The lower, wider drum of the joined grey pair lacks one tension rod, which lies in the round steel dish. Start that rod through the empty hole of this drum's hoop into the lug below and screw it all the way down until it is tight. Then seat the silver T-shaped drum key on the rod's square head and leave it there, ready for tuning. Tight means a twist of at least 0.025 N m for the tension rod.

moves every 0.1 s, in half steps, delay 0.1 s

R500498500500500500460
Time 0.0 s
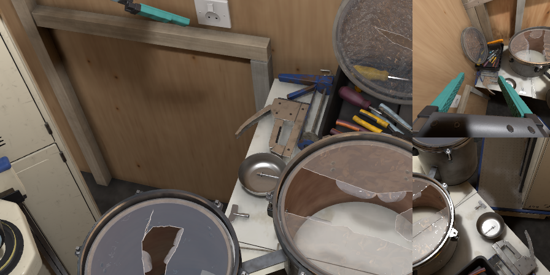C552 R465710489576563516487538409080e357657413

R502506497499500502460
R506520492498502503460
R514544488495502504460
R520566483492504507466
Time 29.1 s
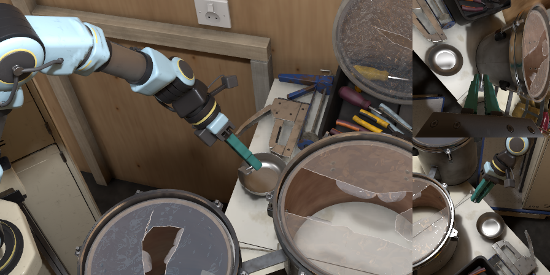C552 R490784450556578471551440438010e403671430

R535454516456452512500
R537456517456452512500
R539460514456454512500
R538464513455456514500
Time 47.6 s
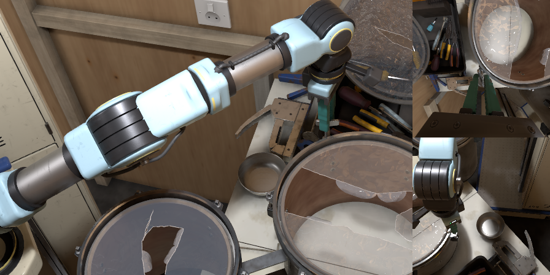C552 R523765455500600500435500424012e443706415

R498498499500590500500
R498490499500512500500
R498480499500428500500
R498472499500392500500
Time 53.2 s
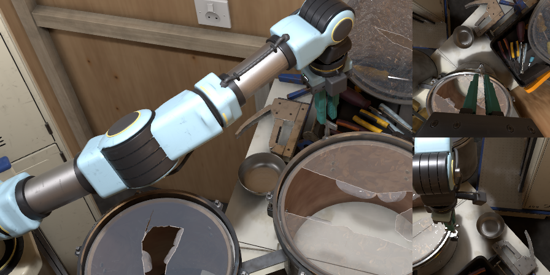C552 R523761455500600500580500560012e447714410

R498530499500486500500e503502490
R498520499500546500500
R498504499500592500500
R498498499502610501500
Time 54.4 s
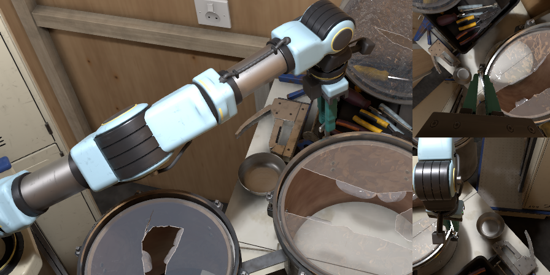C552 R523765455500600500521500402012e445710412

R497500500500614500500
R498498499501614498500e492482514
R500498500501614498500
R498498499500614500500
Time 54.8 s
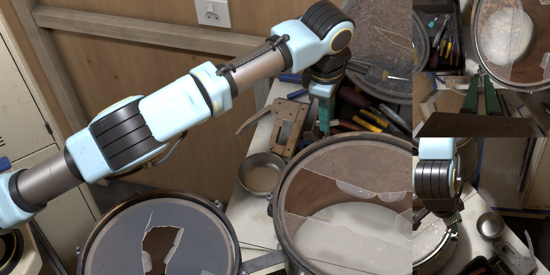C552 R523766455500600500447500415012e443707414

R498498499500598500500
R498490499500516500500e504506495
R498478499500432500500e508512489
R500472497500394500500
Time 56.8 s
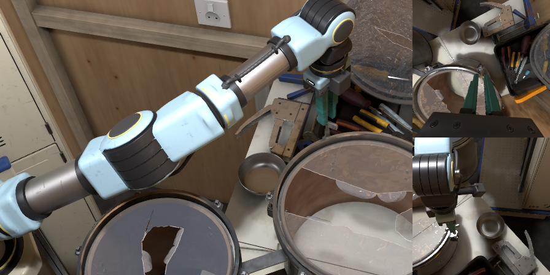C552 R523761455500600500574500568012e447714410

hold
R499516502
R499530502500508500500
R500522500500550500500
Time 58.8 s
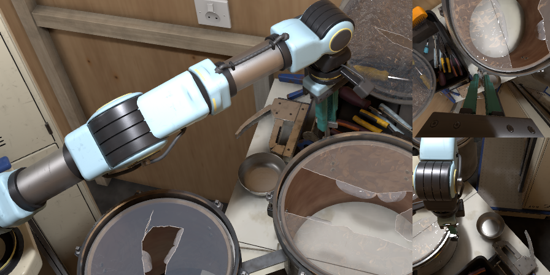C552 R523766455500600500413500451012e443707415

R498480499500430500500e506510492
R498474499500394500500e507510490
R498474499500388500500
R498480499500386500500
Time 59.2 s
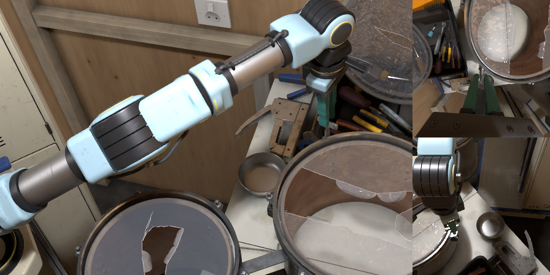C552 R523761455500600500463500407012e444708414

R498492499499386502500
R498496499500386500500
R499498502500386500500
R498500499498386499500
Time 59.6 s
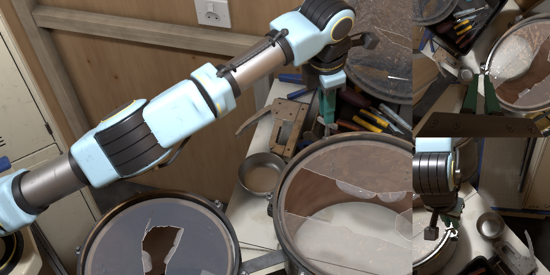C552 R523760455500600500547500412012e445710413

R500500500500386500500e498502499
R498496499500386500500
R499496502500386500500
R498498499499386502500
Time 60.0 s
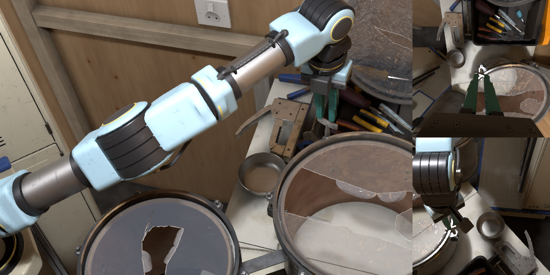C552 R523760455500600500598500480012e445711412

R498500499499388502500
R497504500500388500500
R498510499500394500500
R498520499500434500500
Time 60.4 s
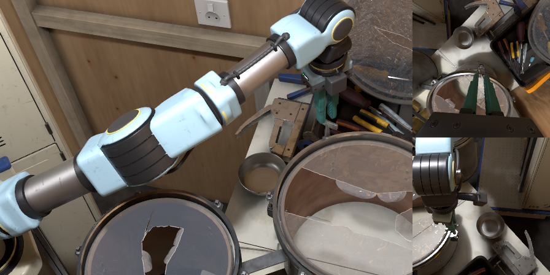C552 R523761455500600500585500552012e446713411

R500530500500486500500
R500520500500544500500
R498506499500592500500
R497498500501610498500
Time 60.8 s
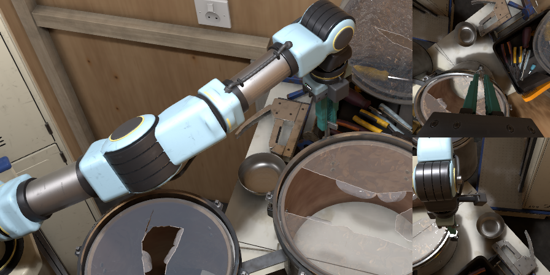C552 R523766455500600500593500537012e447714409

R498498499501614498500
R498498499500614500500
R498498499500614500500
R497498500500614500500
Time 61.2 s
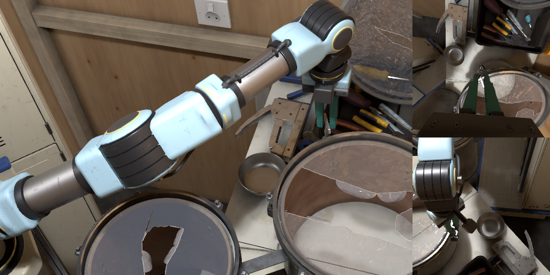C552 R523766455500600500588500453012e446712410

R497498500500614500500
R500498500501614498500
R498498499501614498500
R497498500500614500500
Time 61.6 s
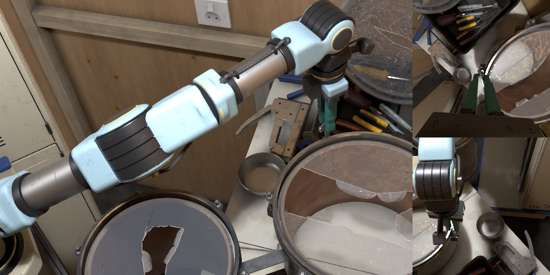C552 R523766455500600500520500402012e445710411

R497498500500612500500
R500498500501612498500
R500498500501614498500
R498500499500614500500
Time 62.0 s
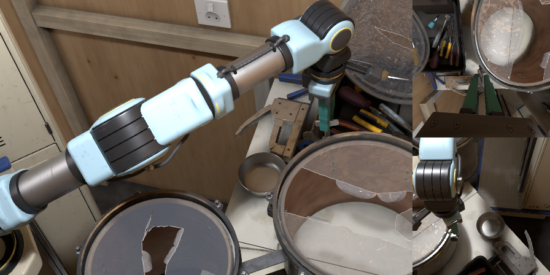C552 R523766455500600500438500421012e443708413

R498500499500606500500
R498498499500566500500
hold
hold
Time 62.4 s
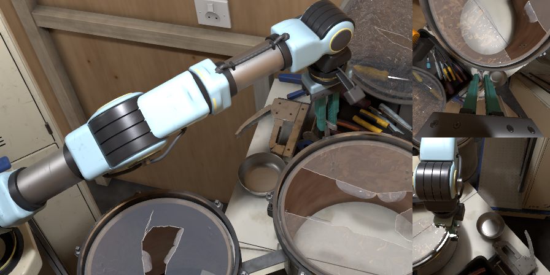C552 R523766455500600499408499462012e443707415

hold
R498488499501452498500
R498478499501402498500
R498472499500386500500
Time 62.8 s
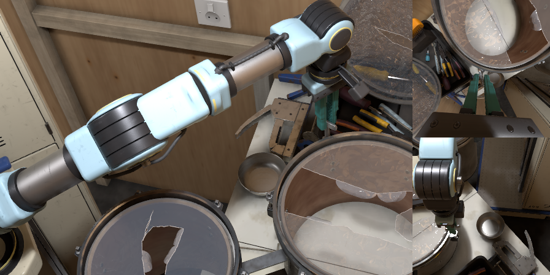C552 R523764455500600500420500440012e443707414

R499472502500388500500
R499480502500388500500
R498492499498386499500
R498498499498386499500
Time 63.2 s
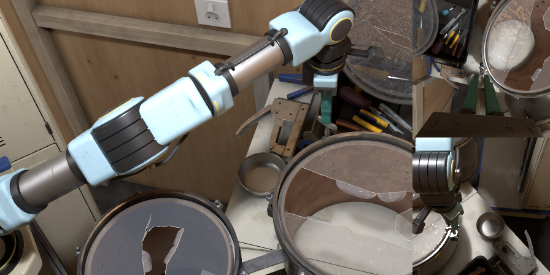C552 R523760455500600500505500400012e444709413

R498498499498386499500
R500500500500386500500
R498498499499386502500
R498498499498386499500
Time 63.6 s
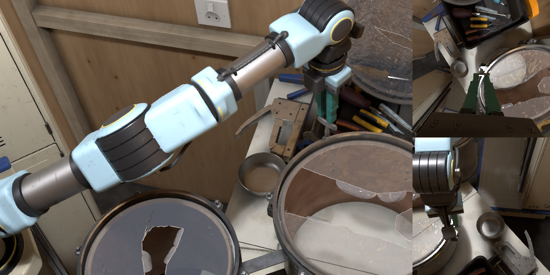C552 R523760455500600500580500440012e445711412

R499498502498386499500
R498498499500386500500
R497500500500386500500
R498504499498386499500
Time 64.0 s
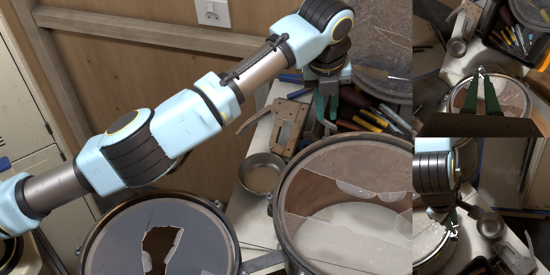C552 R523760455500600501597499523012e446713410

R499510502497394500500e503506500
R498520499499436502500
R498528499500486500500
R498520499500546500500
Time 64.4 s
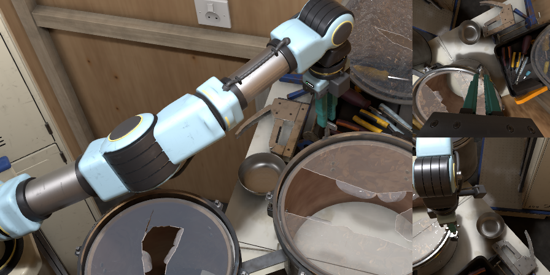C552 R523764455500600500574500567012e447714409

R500506500503592500500
R499498502503610500500
R498498499502612501500
R498498499500612500500
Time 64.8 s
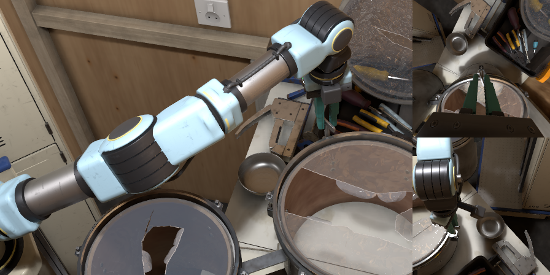C552 R523766455500600501600500495012e447713408

R498498499500614500500
R498498499500614500500
R498498499500614500500
R497498500502614501500
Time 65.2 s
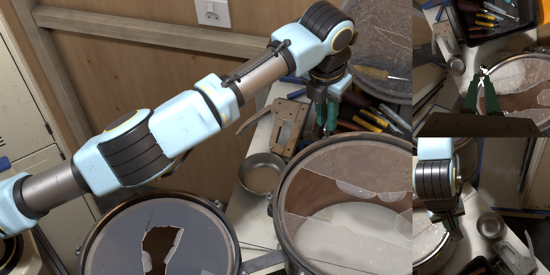C552 R523766455500600500560500420012e445711410

R497498500503614500500
R498498499500614500500
R498498499500612500500
R499500502500614500500e491486516
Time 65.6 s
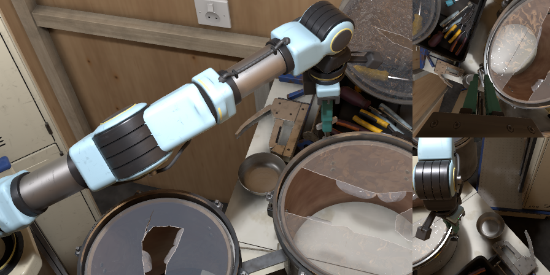C552 R523766455500600500477500403012e444709411

R499498502502614501500
R500498500502614501500
R498496499500598500500
R497488500498516499500
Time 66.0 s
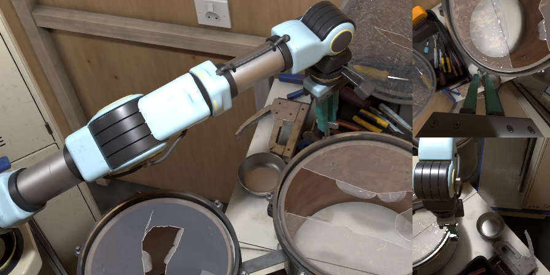C552 R523766455500600500413500451012e443706414

R498478499500430500500
R500474497500394500500
R498474499498388499500
R499480502498386499500
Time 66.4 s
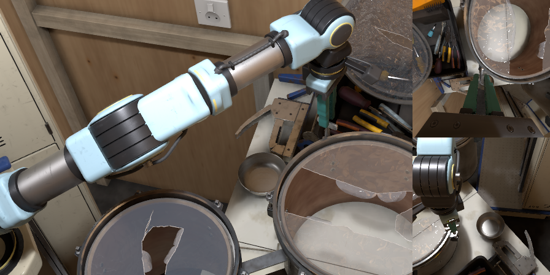C552 R523761455500600500463500407012e443707414

R500492500500386500500
R498498499500386500500
R498498499500388500500
R498498499498388499500
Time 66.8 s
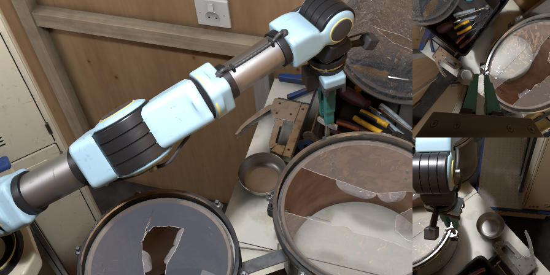C552 R523760455500600500547500412012e445710412

R498500499498386499500
R498498499500386500500
R500498500499386502500
R500498500498386499500
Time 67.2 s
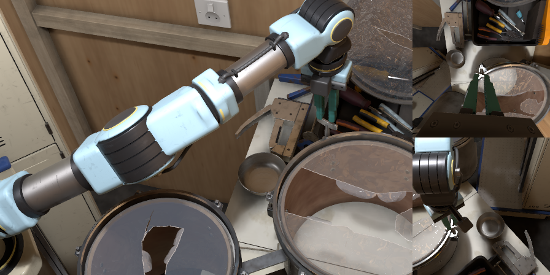C552 R523760455500600500598500480012e446712411

R497500500500386500500
R497502498500386500500
R499506502498394499500
R500504500498434499500
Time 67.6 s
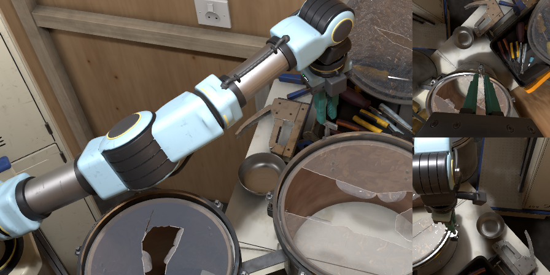C552 R523761455501600500580499560012e447714409

R498502499500478500500
hold
hold
R500514500499502502500e498500506
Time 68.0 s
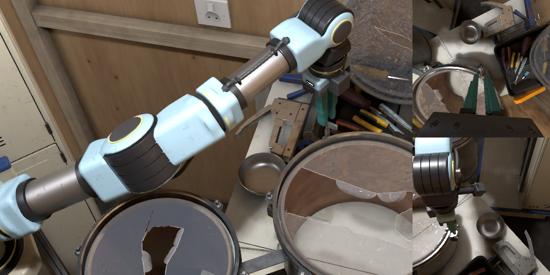C552 R523761455500600500573499568012e447714409

R500528500499510502500e500504500
R499520502500550500500
R498504499500592500500
R498498499500610500500
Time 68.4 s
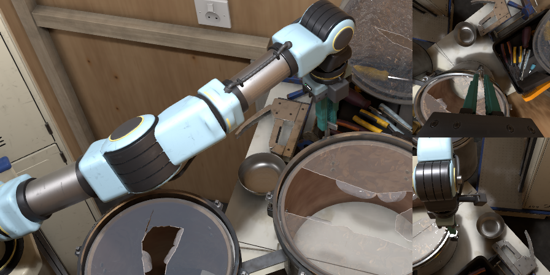C552 R523766455500600500593501536012e447714409

R498498499501612498500
R497498500501614498500
R498498499500616500500
R499498502500612500500
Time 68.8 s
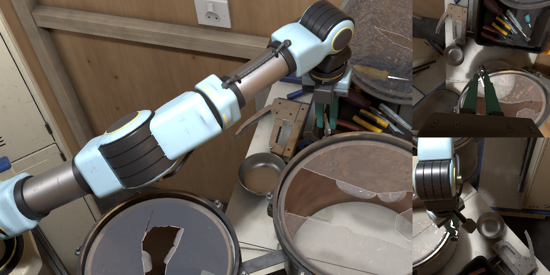C552 R523766455500600500588500452012e446712410

R499498502500612500500
R498498499501614498500
R498498499501614498500
R498498499502614501500
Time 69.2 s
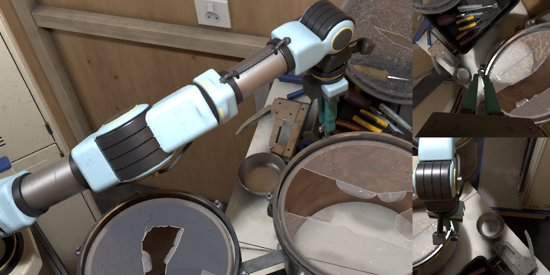C552 R523766455500600500520500402012e445710411

R497500500502612501500
R497500500500612500500
R500498500500614500500
R500498500500614500500e491488516
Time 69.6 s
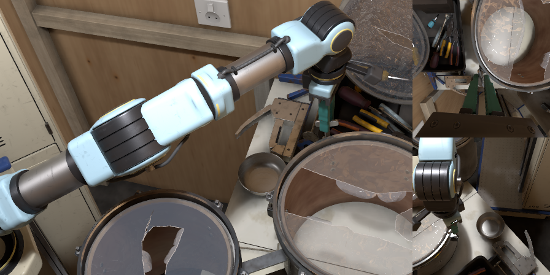C552 R523766455500600500437500422012e444708413

R498496499500596500500
R497488500500518500500
R498480499500432500500
R498474499498394499500
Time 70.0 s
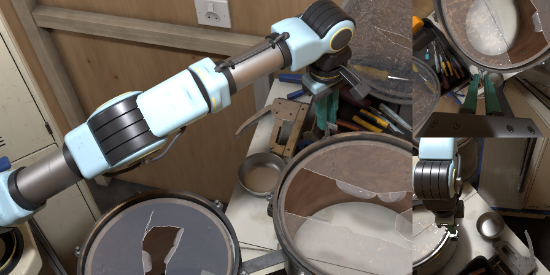C552 R523764455500600500427500432012e443707415

R498472499500386500500
R500480500500386500500
R500492500500384500500
R498496499500386500500
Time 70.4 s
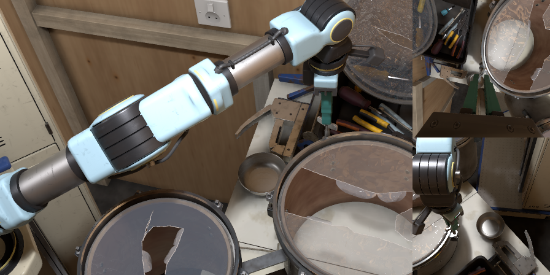C552 R523760455500600500505500400012e444709414

R498498499500386500500
R498498499500386500500
R498500499500386500500
R498500499498388499500
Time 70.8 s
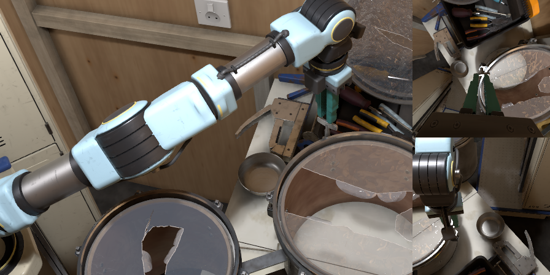C552 R523760455500600500580500440012e445711412

R499498502498386499500
R499496502500386500500
R498500499500386500500
R500504497499386502500
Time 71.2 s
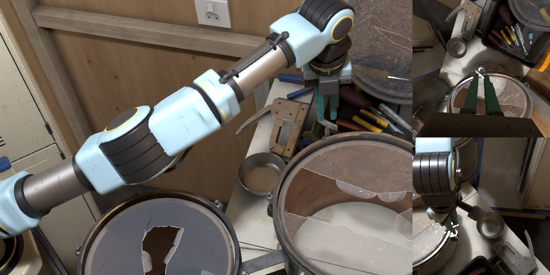C552 R523760455500600500597500522012e446713411

R498510499499394502500
R499522502500434500500e502504491
R498528499500486500500
R497518500500546500500
